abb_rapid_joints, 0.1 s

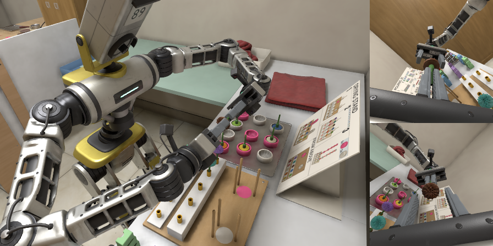R joints 67 47 -66 109 -30 33 -124, 421 12 1097, 1 100 0, 57 0 82, 54. L joints 87 64 -91 108 0 46 -150, 420 85 1096, 0 -100 0, -56 0 -83, 5. Torso joints 368. Base. Camera 655 -426 1489, -49 63 -60, 81 59 -4
T_ROB_R: MoveAbsJ [67.3,46.7,-66.2,109.4,-30.4,33.3,-124.3], vmax, fine, tool0;
T_ROB_R: g_MoveTo 54.4;
T_ROB_L: MoveAbsJ [86.7,63.6,-90.7,107.8,0.1,45.8,-149.7], vmax, fine, tool0;
T_ROB_L: g_MoveTo 5.3;
Set_torso [368.3];
Set_base [0.0,0.0,0.0];

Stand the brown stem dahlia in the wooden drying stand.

T_ROB_R: MoveAbsJ [67.9,45.3,-67.1,109.2,-31.3,32.0,-123.6], vmax, fine, tool0;
T_ROB_L: MoveAbsJ [86.6,62.3,-90.4,108.2,0.0,44.1,-149.4], vmax, fine, tool0;
T_ROB_L: g_MoveTo 5.5;
